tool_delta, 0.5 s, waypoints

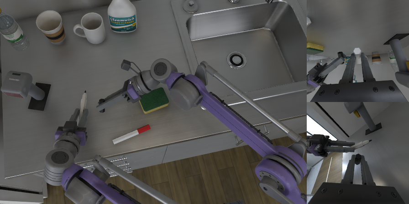R -153 863 317, -85 44 -30, 5 62 78, 16. L -216 860 289, 4 59 81, -100 1 4, 17. Camera 945, 2 93 36, 100 -2 0

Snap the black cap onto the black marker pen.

R524518471525514556484 L520474473518481510483
